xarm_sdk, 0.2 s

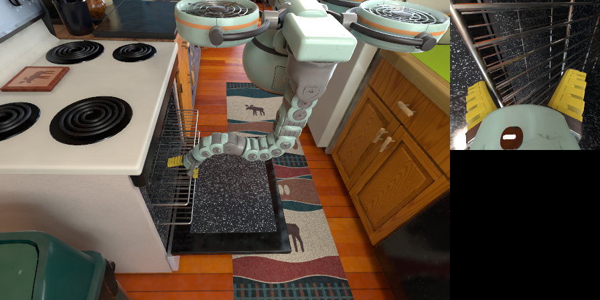R 244 -417 579, 0 -61 -79, 0 -79 61, 87. Camera 862 -261 1365, -69 3 -73, 2 100 3
arm.set_servo_cartesian([244.5, -417.1, 578.8, 142.4, 0.3, 0.1])
arm.set_gripper_position(850)

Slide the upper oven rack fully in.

arm.set_servo_cartesian([244.4, -467.6, 583.4, 138.9, 0.2, 0.1])
arm.set_gripper_position(848)
